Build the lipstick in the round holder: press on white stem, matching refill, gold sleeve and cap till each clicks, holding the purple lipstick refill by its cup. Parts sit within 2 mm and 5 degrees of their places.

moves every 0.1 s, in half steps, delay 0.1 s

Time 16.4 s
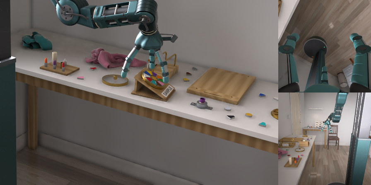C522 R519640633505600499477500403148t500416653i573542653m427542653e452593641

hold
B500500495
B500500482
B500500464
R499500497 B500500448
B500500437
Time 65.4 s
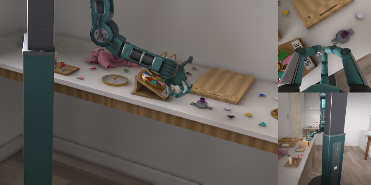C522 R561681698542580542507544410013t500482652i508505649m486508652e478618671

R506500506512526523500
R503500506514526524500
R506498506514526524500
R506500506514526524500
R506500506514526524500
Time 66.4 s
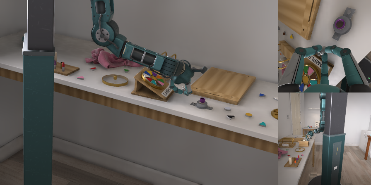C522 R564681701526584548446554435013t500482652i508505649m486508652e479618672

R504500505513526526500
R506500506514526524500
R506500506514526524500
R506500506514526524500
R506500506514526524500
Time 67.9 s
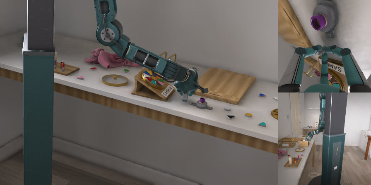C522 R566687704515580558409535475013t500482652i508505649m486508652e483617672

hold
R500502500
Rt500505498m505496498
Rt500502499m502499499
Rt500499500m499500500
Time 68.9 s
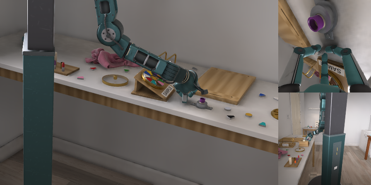C522 R566688704515580558409535475018t500479652i510506649m484509653e483617672

Ri505503502m498501500
Ri506503502
Ri505503502
Ri505503502
Ri505503502
R500500500t500497500i508505502m498501500
R500492500i509505502
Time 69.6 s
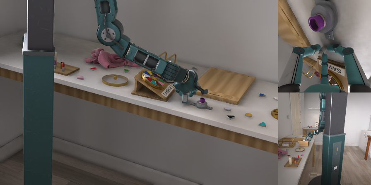C522 R566688704515580558410535475025t500478652i515509651m481511653e483617672

R500482500i510506502m498501500
R500472500i508505502
R500466500i502501500
R498464499i498499500
R500466500i496498499
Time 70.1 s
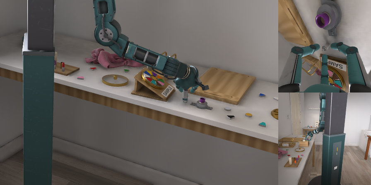C522 R566682704515580558409535475035t500475652i525515653m479512653e480618672

R500470500
R499474502
R500484500
hold
hold
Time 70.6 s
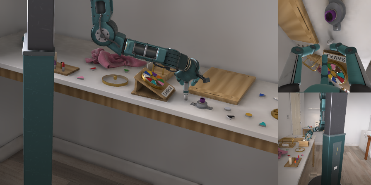C522 R566675704515580558409535475033t500475652i522513652m479512653e478618673

R500488500
R500478500t500502500i498499500m502499500
R501478503493498501500t500501500i498499499m503498499
R502482505485496503500t500506498i492495497m509495496
R502488508475496504500t500501500i499500500m501500500
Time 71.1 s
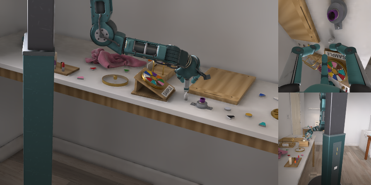C522 R566672704514582555410533473030t500476652i520512652m481511652e477618673

R502492508467494506500t500505499i494497498m506497498
R502494508462494506500t500499501i502501502m497502502
R504494509462494506500t500502499i497498499m503498499
R504498509461494508500t500499501i502501502m497502502
R504500509461494508500t500499501
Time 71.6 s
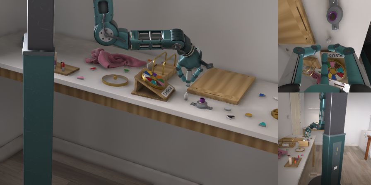C522 R566670705507596528410518461021t500480651i516510651m485509651e482617675

R502500508463494509500
R502504508466494508500
R502508505476496505500
R501512503489498503500
R498508499497498501500
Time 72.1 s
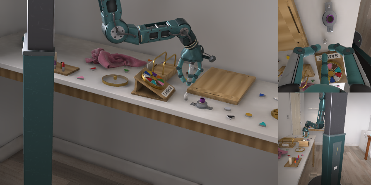C522 R567672706500600501411500454025t500479652i518510653m482510653e488616679

hold
R500500500
hold
R502502501
R500510500
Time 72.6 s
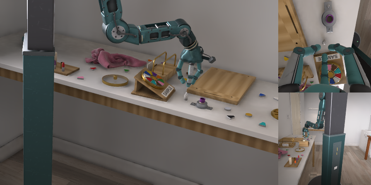C522 R567672706500600500411500454025t500479652i518510653m482510653e488616679

R499520502
R497532501
R500540500
R500540500
R500534500
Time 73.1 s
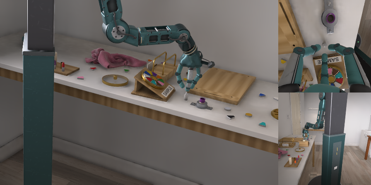C522 R567679707500600500411500454025t500478652i518510653m482510653e488616680

R500528500498500499500
R500522500
R500516500
R500510500
hold
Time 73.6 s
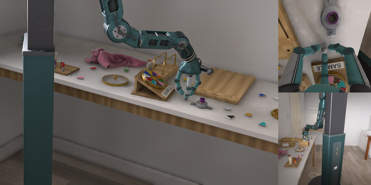C522 R567686707500600500411500454025t500478652i518510653m482510653e489616680

hold
R500500500
hold
Rt500503500i497498500m503498500
Rt500505500i495497500m505497500
Rt500505500
Rt500505500i495497500m505497500
Rt500505500i495497500m505497500
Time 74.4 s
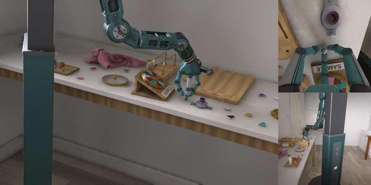C522 R567686707500600500411500454017t500483653i514508653m486508653e489616680

Rt500503498i496497497m505497497
Rt500507496i491495494m510494494
Rt500510494i486492491m515492491
R500498500
R500490500t500510495
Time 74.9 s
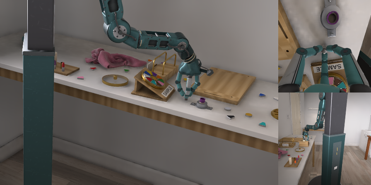C522 R567686707500600500411500454013t500484652i513507652m487507653e489616680

R500478500
R501460498m514492492
R506444494
R519430483
R533424470
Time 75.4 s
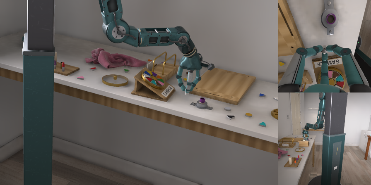C522 R567678706500600500411500454013t500485652i512507652m488507653e488616679

R550438455502502501500
R562464443
R554498448
R540522461
R521532479
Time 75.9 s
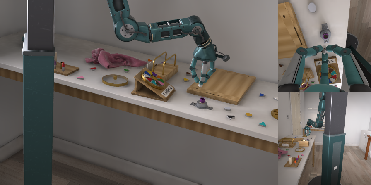C522 R580667694499600501411500454013t500485652i512507652m488507653e500612677

R508526493498500499500
R500516500
R499506502
hold
hold
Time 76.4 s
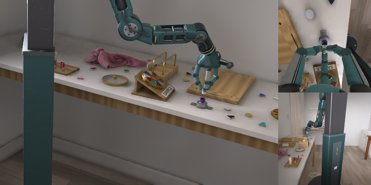C522 R582672692500600500411500455013t500485652i512507652m488507653e501612677

R498504499503500499500t500513493i484490490m518490488
R498510499t500522487i473484480m528483478
R498520499t500528481i466480470m535480468
R501526498502500501500t500528481
R501524498
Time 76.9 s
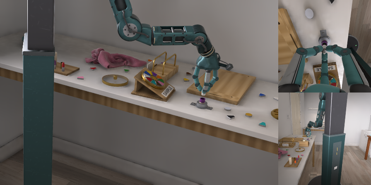C522 R582675692500600501411501454011t500485651i512507651m488507652e501612677

R502520501t500528482
R499520502
R500522500
R500524500
R500524500
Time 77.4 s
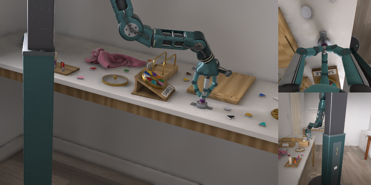C522 R582680692499600502411500454011t500486651i512507651m488507652e502612677

R498524499
R498528499
R498528499
R498526499
R498512499
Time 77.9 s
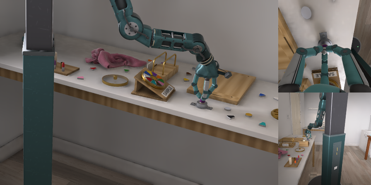C522 R582682692501600502411502455011t500486651i511506651m488507651e503611677

R498498499
R498490499499500502500
R498482499
hold
R497492501
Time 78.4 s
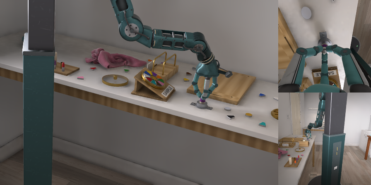C522 R582680692500600502411501455011t500486651i511506651m488507651e501612677

hold
hold
hold
hold
hold
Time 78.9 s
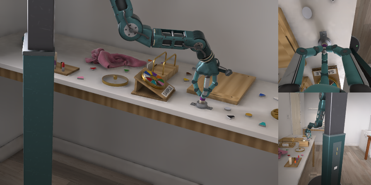C522 R582679692500600502411501455011t500486651i511506651m488507651e501612677

R500508500
R500516500t500522487i473484479m528484479
R500514500t500508497i490494495m510494495
Rt500499500i500500501m499500500
Rt500499500i501500500
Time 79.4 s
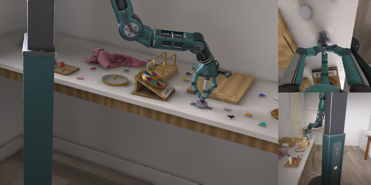C522 R582681692500600502411501455012t500485652i512507651m487507652e502612677

Rt500498499i501501499m499501499
Rt500498499i501501499m499501499
Rt500496499i503502499m497502499
Rt500497500
Rt500499500i503502500m497502500
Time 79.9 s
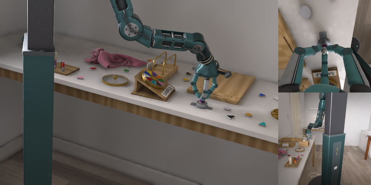C522 R582681692500600502411501455020t500480651i515508651m484509651e501612677

Rt500499501i503502501m498501501
R500498500t500499501i503502501m498501501
R500488500t500498501m498501501
R500476500i502501501
R493460505499494497500
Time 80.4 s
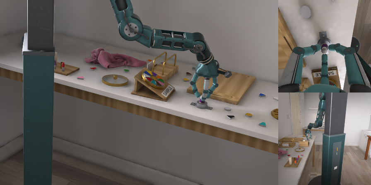C522 R582680692500600502411501455027t500478652i519511652m481511652e501612677

R484450512501488494500t500502501i499499501m501499501
R471452523502478488500t500503499i496498499m504498499
R462458531503470483500t500513494i483490491m516491491
R454468536502468480500t500502499i497498499m502499499
R454476536502466480500t500509497i489494495m511494495
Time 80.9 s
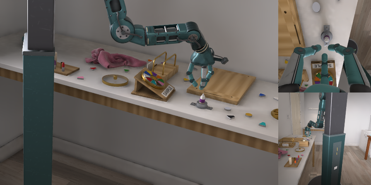C522 R576668697510599504421510440010t500485649i511506649m489506648e489616676

R453482538503466483500t500494504i508504505m493504505
R454484541503466483500
R453486543501466482500
R451488542501466482500
R448488544503466483500
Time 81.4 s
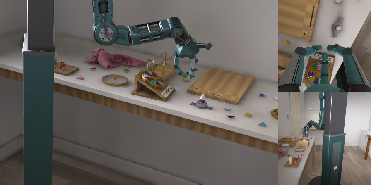C522 R565664707523597509443521421019t500481653i515509652m485509652e477618675

R444490547503466483500
R443492548502466485500
R439492551503464486500
R438492553504464489500
R433494554504464489500
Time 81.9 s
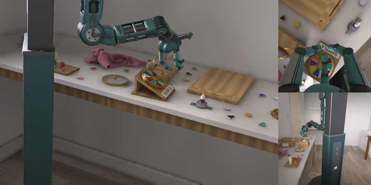C522 R551661720533592519474529408022t500481653i516509653m484509652e464618672

R429494557504464489500
R422496557503464490500
R419496558504462493500
R416496556503462495500
R411496556504462497500
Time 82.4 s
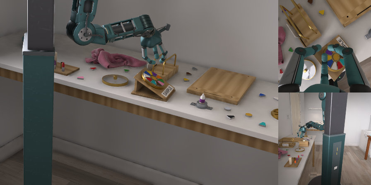C522 R531659735534588533508532406022t500481653i516510653m484509652e456617667

R405496555503462499500
R403498551502462501500
R400498547500462500500
R398498544499462502500
R398498539498462503500
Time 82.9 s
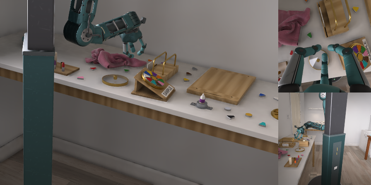C522 R503658750521587544543532416022t500481653i516510653m484509652e457616659

R396500534495462504500
R397500529494462503500
R397500525492462502500
R400502522490462501500
R403502517488462500500
